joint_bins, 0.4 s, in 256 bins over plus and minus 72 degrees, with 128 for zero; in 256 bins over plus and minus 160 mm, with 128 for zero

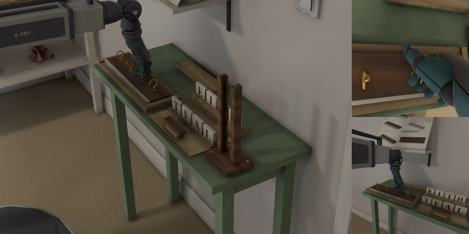R joints -18 86 83 -3 -84 41, 568 195 65, -52 21 -83, 76 -33 -56, 0, tips 64 96 80, 24 69 105, 3 74 112, -13 68 106, -31 62 93. Torso joints 597. Base. Camera 377 -1572 1006, 16 83 -54, 98 -22 -4

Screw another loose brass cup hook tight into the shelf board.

128 128 130 129 128 137 0 128 128 128 127 129 128 127 127 128 128 128 128 128 128 128 128 128 128 128
